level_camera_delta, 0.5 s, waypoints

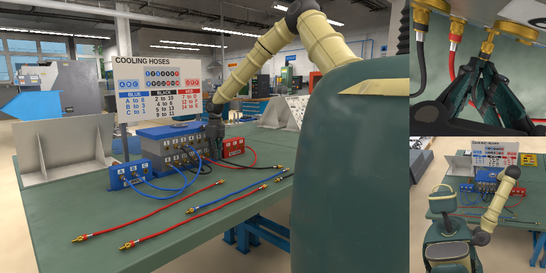R 40 330 1122, -1 100 0, 77 0 64, 9. Base. Camera 391, -1 21 98, 100 3 0

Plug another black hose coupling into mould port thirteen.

R495501506500500500495
